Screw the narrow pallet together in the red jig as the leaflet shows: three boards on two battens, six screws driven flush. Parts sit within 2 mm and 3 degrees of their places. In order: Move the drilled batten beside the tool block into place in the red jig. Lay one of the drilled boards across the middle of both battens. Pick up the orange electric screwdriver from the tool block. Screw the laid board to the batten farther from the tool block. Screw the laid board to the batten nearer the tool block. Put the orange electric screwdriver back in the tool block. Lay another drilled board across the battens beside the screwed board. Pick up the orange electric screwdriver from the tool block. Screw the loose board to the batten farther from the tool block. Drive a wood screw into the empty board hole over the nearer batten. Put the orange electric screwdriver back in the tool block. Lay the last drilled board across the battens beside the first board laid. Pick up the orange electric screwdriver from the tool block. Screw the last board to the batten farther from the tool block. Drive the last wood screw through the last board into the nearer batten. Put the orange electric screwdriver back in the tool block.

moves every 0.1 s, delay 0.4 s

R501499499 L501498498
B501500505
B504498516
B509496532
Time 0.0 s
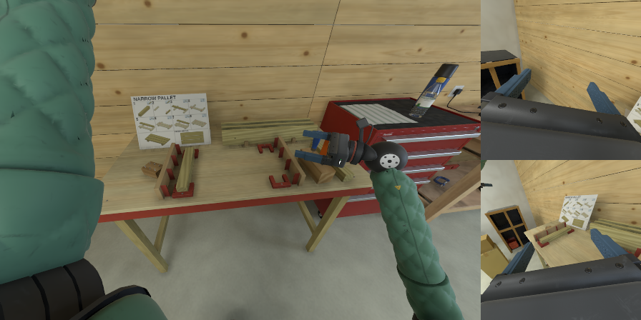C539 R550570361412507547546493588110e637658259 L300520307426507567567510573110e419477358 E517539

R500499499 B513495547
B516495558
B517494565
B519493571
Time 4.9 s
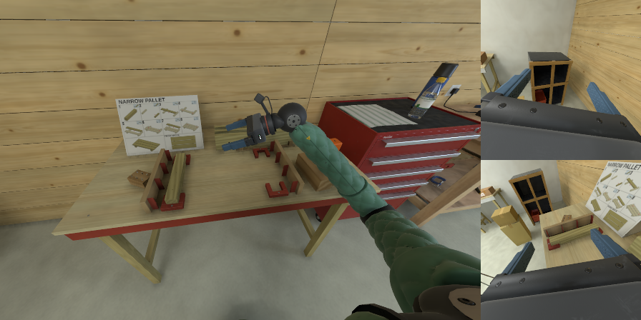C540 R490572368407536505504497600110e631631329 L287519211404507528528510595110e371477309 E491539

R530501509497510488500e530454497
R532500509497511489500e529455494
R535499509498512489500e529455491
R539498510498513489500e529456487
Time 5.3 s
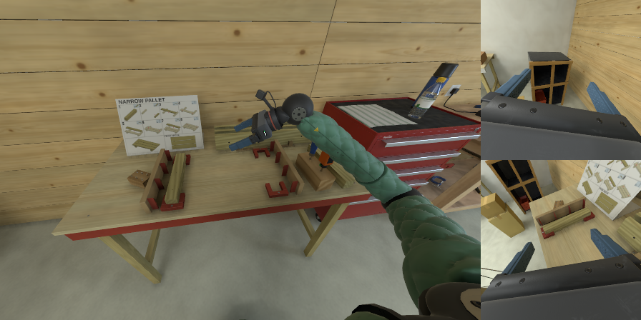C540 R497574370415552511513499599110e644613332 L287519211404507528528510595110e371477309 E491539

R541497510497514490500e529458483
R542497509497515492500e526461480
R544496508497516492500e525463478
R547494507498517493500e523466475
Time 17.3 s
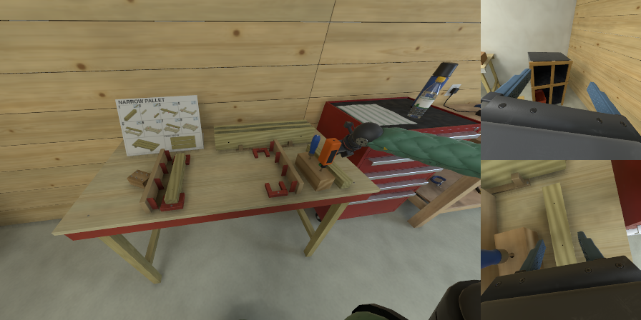C540 R611622408489583555598500519064e691559277 L286519211404507528528510595110e371477310 E491539

R499511499
R499503499
hold
R499498499499500500460
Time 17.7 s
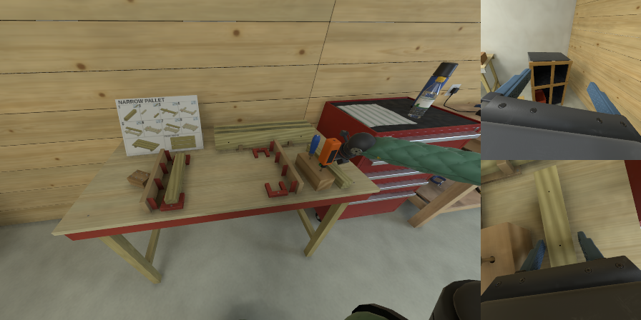C540 R611632408489583555598500519064e691561279 L286519211404507528528510595110e370477309 E491539

R499498499499500500460
R499498499500501499460
R500498499501501499460
R500498499500500500490
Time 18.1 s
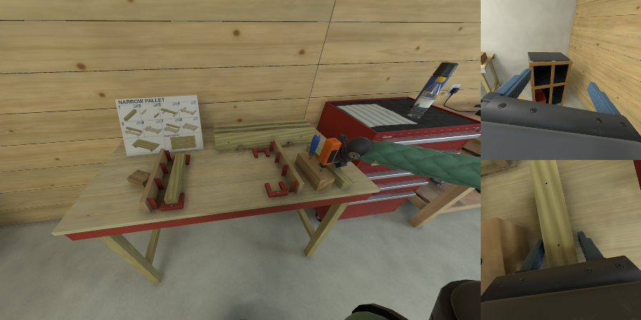C540 R610636408489583555598500519064e690561279 L286519211404507528528510595110e370477309 E491539

R500498499500500500490
R499498499500500500490
hold
hold
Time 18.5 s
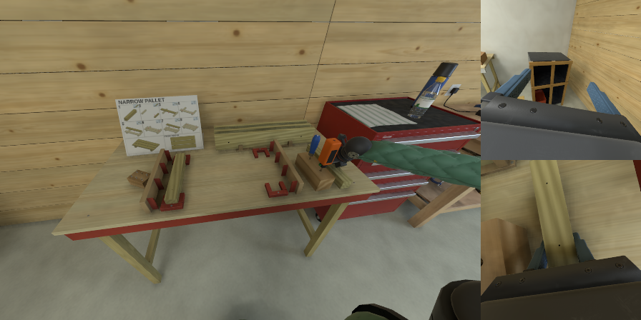C540 R610635408490583554598500518045e690562280 L286519211404507528528510595110e371477310 E491539

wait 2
R500475499
R500452499
R499440499
R498441498
R499441499
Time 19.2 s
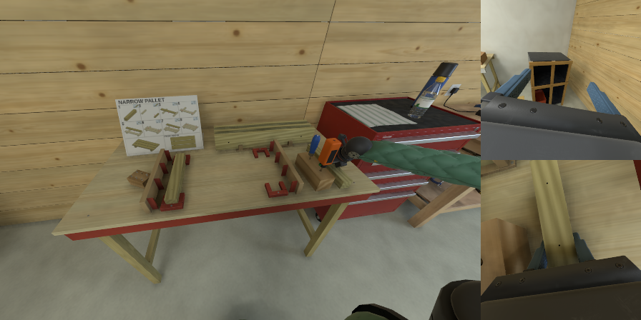C540 R610635408490583554598500518045e690561280 L286519211404507528528510595110e370477309 E491539

R499442500
R498445500
R496447499
R491451498501500499500
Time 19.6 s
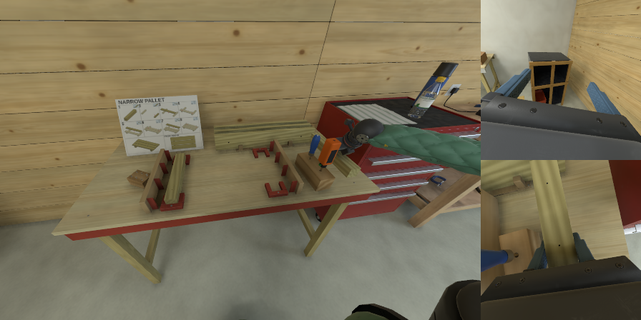C540 R610614408490583554598500518045e691558277 L286519211404507528528510595110e370477309 E491539

R486455498e495496518 Le504502505
R478462497500500498500
R471469497500500498500
R463478496500501497500
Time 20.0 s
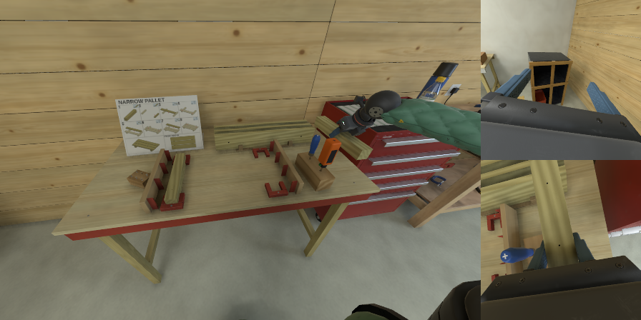C540 R610591408490584554598500518045e691556278 L286519211404507528528510595110e370477309 E491539

R458485495500501496500
R452489495500500496500
R448493494500500496500e478500548
R447496494501501496500e474499550
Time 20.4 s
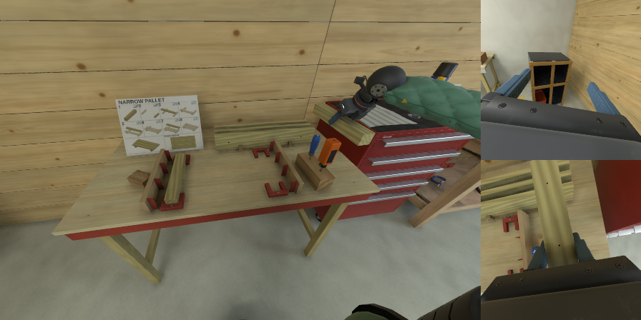C540 R601576407492584554598498518045e689555286 L286519211404507528528510595110e370477310 E491539

R446496494501501496500e471500551
R447497494500500496500e468501552
R447498494500500496500e465499549
R450502494500500496500e464500547
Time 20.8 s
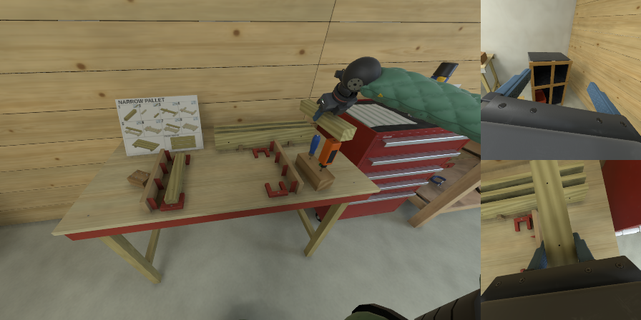C540 R582572405497584554598492517045e681555303 L286519211404507528528510595110e370477309 E491539

R455505494500500496500e465502542
R461512494500500497500e469504534
R468518495500501498500e473506528
R477528496e481512519
